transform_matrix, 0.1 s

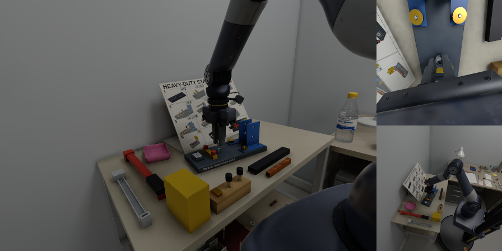R 524 -14 66, 0 0 -100, -95 -32 0, 16. Camera 24 268 318, 90 -31 -31, -35 -93 -8
matrix: 0.325 -0.946 0.003 0.524 -0.946 -0.325 -0.002 -0.014 0.003 -0.002 -1.000 0.066; gripper: 0.016

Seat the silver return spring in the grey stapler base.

matrix: 0.325 -0.946 0.003 0.524 -0.946 -0.325 -0.002 -0.014 0.003 -0.002 -1.000 0.063; gripper: 0.013
